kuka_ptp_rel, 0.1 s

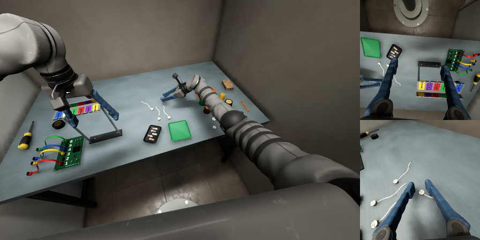R joints 55 6 -31 37 -121 70 -89, 760 -14 41, 32 76 -57, 92 -39 0, 30. L joints 102 56 -88 121 143 -119 110, 429 239 262, 0 0 -100, -6 100 0, 124. Camera 95 -12 620, 62 -10 -78, -16 -99 0

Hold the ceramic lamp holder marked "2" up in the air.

R: PTP_REL {A1 0.04, A2 -0.25, A3 0.14, A4 -1.14, A5 0.45, A6 -0.33, A7 -1.00}
